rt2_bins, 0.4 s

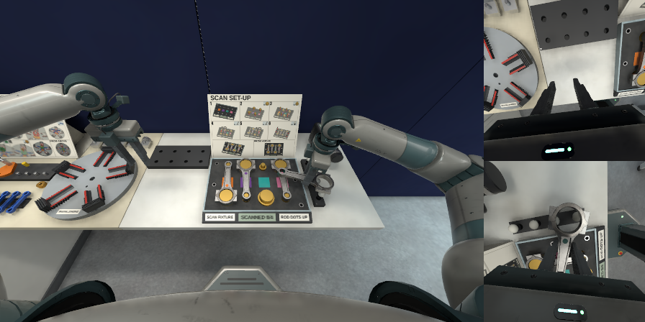R 484 -251 80, 0 0 -100, -95 32 0, 32. L 504 372 154, 0 0 -100, 0 -100 0, 46. Base. Head 0 50. Camera 132 0 602, 64 0 -77, 0 -100 0

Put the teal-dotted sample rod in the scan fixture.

0 133 173 128 127 128 30 211 128 128 128 128 128 128 163 128 128 128 128 128
